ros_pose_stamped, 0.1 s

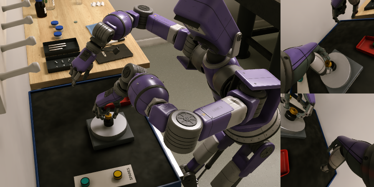R 563 -245 125, 29 -18 -94, 75 65 10, 35, tips 16 12 124, 15 81 125, 6 43 74, -10 40 66. L 495 -36 90, 0 0 -100, -94 34 0, 29, tips 15 -25 124, 23 -69 125, 7 -69 125, -10 -40 66. Base. Camera 665 862 888, -25 -75 -61, -95 32 -1
right_pose: {position: {x: 0.5631, y: -0.2446, z: 0.1247}, orientation: {x: 0.416, y: 0.893, z: -0.023, w: 0.173}}
right_gripper: {position: 0.0350}
right_thumb: {thumb_x: 0.0155, thumb_y: 0.0121, thumb_z: 0.1244}
right_index: {index_x: 0.0151, index_y: 0.0809, index_z: 0.1252}
right_middle: {middle_x: 0.0063, middle_y: 0.0435, middle_z: 0.0740}
right_ring: {ring_x: -0.0099, ring_y: 0.0405, ring_z: 0.0659}
left_pose: {position: {x: 0.4949, y: -0.0356, z: 0.0901}, orientation: {x: 0.573, y: -0.820, z: -0.001, w: 0.002}}
left_gripper: {position: 0.0286}
left_thumb: {thumb_x: 0.0148, thumb_y: -0.0252, thumb_z: 0.1241}
left_index: {index_x: 0.0233, index_y: -0.0687, index_z: 0.1253}
left_middle: {middle_x: 0.0067, middle_y: -0.0688, middle_z: 0.1250}
left_ring: {ring_x: -0.0101, ring_y: -0.0403, ring_z: 0.0656}
base: {forward: 0.0000, left: 0.0000, turn_left: 0.000}

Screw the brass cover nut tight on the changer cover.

right_pose: {position: {x: 0.5632, y: -0.2448, z: 0.1248}, orientation: {x: 0.416, y: 0.893, z: -0.023, w: 0.173}}
right_gripper: {position: 0.0352}
right_thumb: {thumb_x: 0.0157, thumb_y: 0.0120, thumb_z: 0.1244}
right_index: {index_x: 0.0153, index_y: 0.0806, index_z: 0.1253}
right_middle: {middle_x: 0.0063, middle_y: 0.0435, middle_z: 0.0741}
right_ring: {ring_x: -0.0099, ring_y: 0.0405, ring_z: 0.0658}
left_pose: {position: {x: 0.4957, y: -0.0358, z: 0.0912}, orientation: {x: 0.760, y: -0.650, z: -0.001, w: 0.002}}
left_gripper: {position: 0.0282}
left_thumb: {thumb_x: 0.0147, thumb_y: -0.0253, thumb_z: 0.1241}
left_index: {index_x: 0.0233, index_y: -0.0688, index_z: 0.1252}
left_middle: {middle_x: 0.0067, middle_y: -0.0689, middle_z: 0.1250}
left_ring: {ring_x: -0.0101, ring_y: -0.0405, ring_z: 0.0649}
base: {forward: -0.0001, left: 0.0000, turn_left: 0.000}
